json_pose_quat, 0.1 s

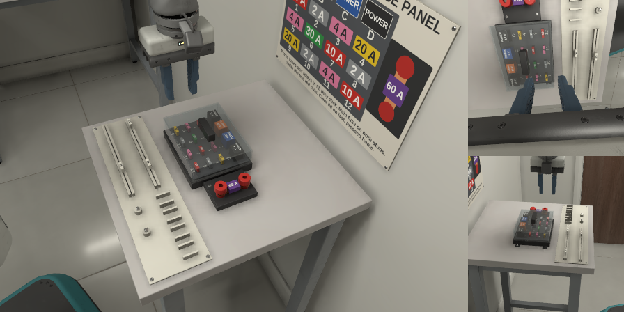R 512 -140 183, 0 0 -100, -95 32 0, 33. Camera 153 -598 626, 51 46 -73, 70 -71 5
{"arm": {"position": [0.512, -0.140, 0.183], "rotation": [0.002, -0.583, 0.812, -0.001], "gripper": 0.033}}

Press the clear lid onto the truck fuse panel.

{"done": true}
